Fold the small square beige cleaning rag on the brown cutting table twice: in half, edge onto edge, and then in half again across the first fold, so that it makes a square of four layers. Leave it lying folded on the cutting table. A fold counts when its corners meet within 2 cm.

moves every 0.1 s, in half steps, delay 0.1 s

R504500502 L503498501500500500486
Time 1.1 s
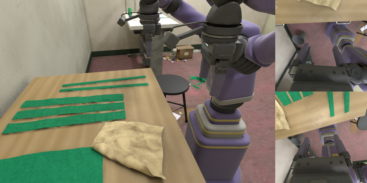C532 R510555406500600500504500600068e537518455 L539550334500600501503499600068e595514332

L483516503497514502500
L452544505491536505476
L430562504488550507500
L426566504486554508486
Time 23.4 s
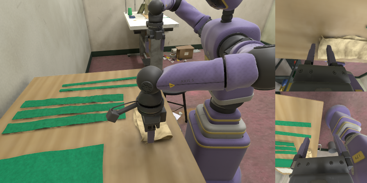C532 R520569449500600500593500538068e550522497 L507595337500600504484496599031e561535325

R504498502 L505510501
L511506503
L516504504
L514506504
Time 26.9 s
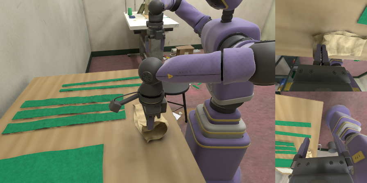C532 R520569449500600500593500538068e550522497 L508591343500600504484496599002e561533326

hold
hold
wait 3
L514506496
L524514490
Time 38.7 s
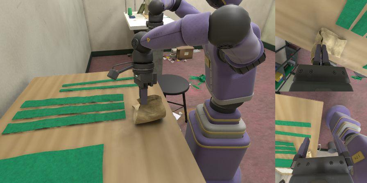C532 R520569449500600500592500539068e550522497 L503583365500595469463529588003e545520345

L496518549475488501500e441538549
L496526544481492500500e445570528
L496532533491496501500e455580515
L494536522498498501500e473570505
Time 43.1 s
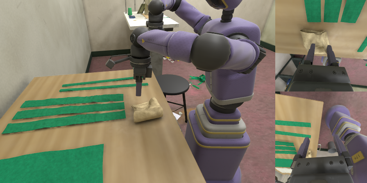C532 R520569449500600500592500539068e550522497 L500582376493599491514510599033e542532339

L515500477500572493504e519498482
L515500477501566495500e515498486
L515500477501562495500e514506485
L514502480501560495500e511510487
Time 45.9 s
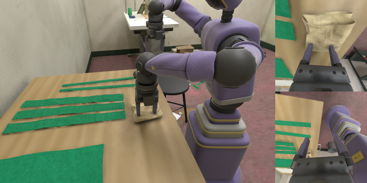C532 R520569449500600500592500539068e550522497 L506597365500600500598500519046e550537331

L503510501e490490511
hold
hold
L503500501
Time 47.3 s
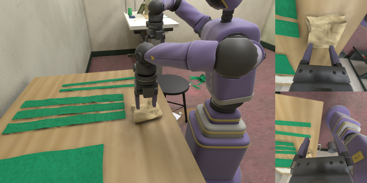C532 R520569449500600500592500539068e550522497 L506588368500600500598500519046e550531333

hold
hold
hold
L502498534500480500500
L503496563500462500500
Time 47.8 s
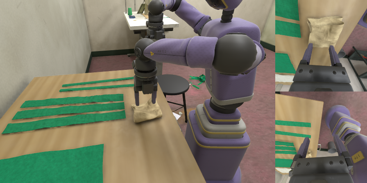C532 R520569449500600500592500539068e550522497 L505587373500600500596500529046e548530335

L505498555500468500500
L503504533500480500500
L504518514
L502530503
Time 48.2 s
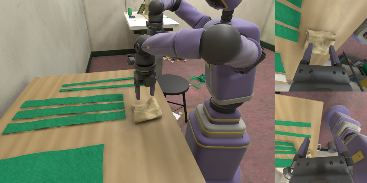C532 R520569449500600500592500539068e550522497 L506589379500600500591500541046e544528340

L502530499
L501524502
L501520502
L501518502
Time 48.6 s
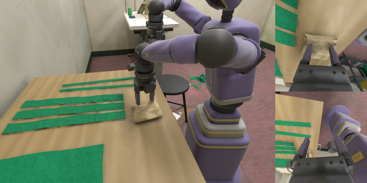C532 R520569449500600500592500539068e550522497 L505595379500600500591500541046e542530340

L503518501
L503516501
L503508501
L503502501
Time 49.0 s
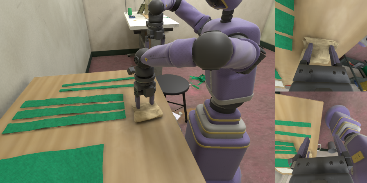C532 R520569449500600500592500539068e550522497 L505598379500600500591500541046e542532341

hold
L502496499
L502480499e498502501
L503462501
L507444496
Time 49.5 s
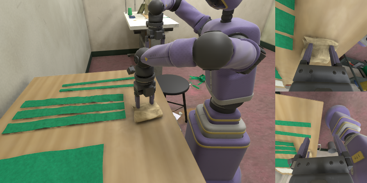C532 R520569449500600500592500539068e550522497 L505595379500600500591500541046e543531340

L509436492
L506458494
hold
L503498501
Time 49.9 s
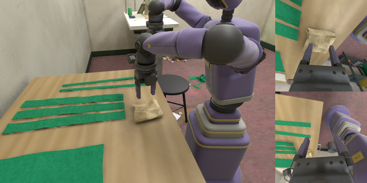C532 R520569449500600500592500539068e550522497 L506585378500600500591500541046e545528339

hold
L507494496500498500506
L524476470500492500500
L541456441500488500512
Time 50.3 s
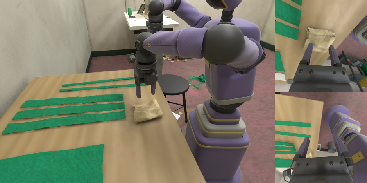C532 R520569449500600500592500539068e550522497 L507584377500600500591500542046e548527336

L552446427500484500500
L554444426500484500505
L553444429499484498500
L549450434499484498500
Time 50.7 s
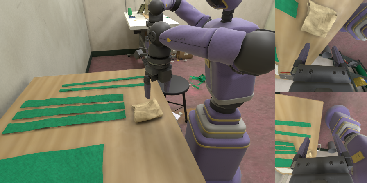C532 R520569449500600500592500539068e550522497 L518573361499600501586500552063e564531325

L531468458
L512488486e513484502
Le508466509
Le508460514
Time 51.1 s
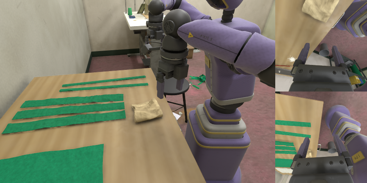C532 R520569449500600500592500539068e550522497 L522568354500600501583500556063e569530324

Le509456515
Le509452520
Le510448524
Le508446530
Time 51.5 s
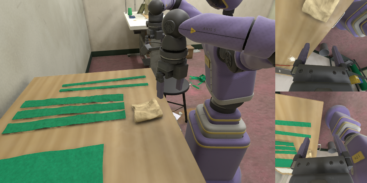C532 R520569449500600500592500539068e550522497 L523568354500600501583500556063e572521327

L516486484498496501505e521464520
L536464455498490501500e544498495
L539460452500488500500e541512487
L522480475
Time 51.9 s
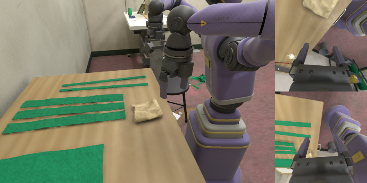C532 R520569449500600500592500539068e550522497 L527563348499600500580500560068e581518328

hold
hold
hold
hold
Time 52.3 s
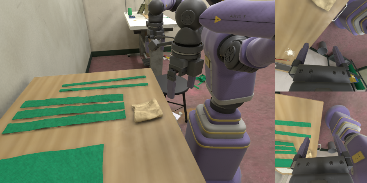C532 R520569449500600500592500539068e550522497 L528562346500600500579500562068e581518328

hold
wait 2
L503496501
hold
L504498502
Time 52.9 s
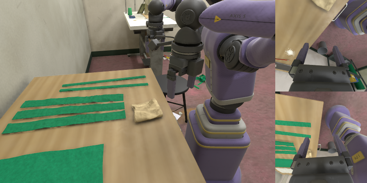C532 R520569449500600500592500539068e550522497 L528561346500600500579500562068e581518328

hold
hold
hold
hold
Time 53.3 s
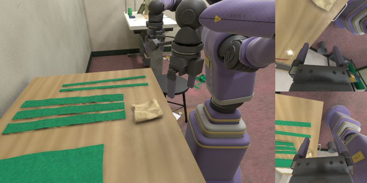C532 R520569449500600500592500539068e550522497 L528561346500600500579500562068e581518328

hold
hold
hold
hold
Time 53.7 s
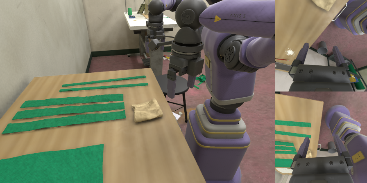C532 R520569449500600500592500539068e550522497 L528561346500600500579500562068e581518328

done
